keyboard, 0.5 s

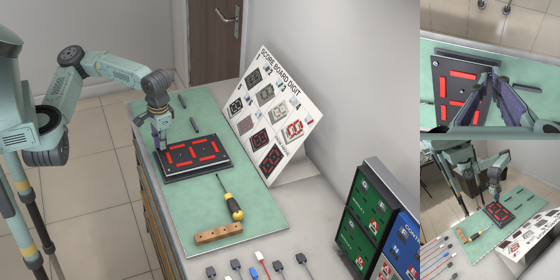R -159 1046 1134, 0 100 0, -51 0 86, 8. Base. Camera 1115, 0 67 74, 100 0 0

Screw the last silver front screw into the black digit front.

> s5 e45 x8
